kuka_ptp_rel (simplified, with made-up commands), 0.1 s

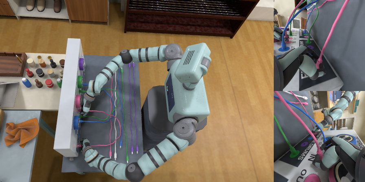R joints 64 25 -56 75 74 -51 -33, 594 28 162, 57 0 -82, 0 100 0, 4, tips 16 27 89, 15 49 91, 6 38 53. L joints 69 51 -99 68 -16 20 38, 595 220 47, 58 1 -82, -1 100 0, 4, tips 15 -27 90, 15 -50 91, 5 -38 53. Torso joints 310. Base. Camera 414 456 1382, -13 -42 -90, -99 4 12

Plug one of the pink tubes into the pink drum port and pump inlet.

R: PTP_REL {A1 -0.08, A2 0.14, A3 -0.02, A4 0.47, A5 -0.27, A6 -0.12, A7 0.43}
R: GRIP(4.6)
R: SET_index({index_x 0.0, index_y 2.1, index_z 0.0})
L: PTP_REL {A1 -0.01, A2 0.47, A3 0.00, A4 0.81, A5 0.05, A6 -0.44, A7 0.08}
L: GRIP(5.0)
L: SET_thumb({thumb_x -1.0, thumb_y 1.1, thumb_z 0.2})
L: SET_index({index_x 0.0, index_y -2.1, index_z 0.1})
